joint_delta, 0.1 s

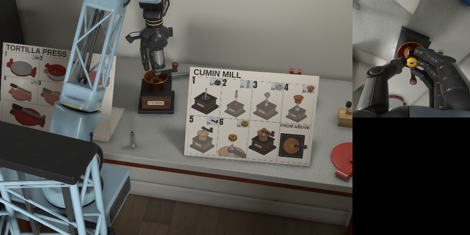R joints 14 27 18 105 -11 49 -26, 699 -1 169, 1 0 -100, 82 57 1, 22, tips 0 -23 175, 30 16 176, 0 23 178, -30 15 176. Torso joints 527. Camera -782 -582 1237, 73 25 -63, 32 -95 0

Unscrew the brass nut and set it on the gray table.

R543508554499468505291485t500510496i500500500m500492497r500500500
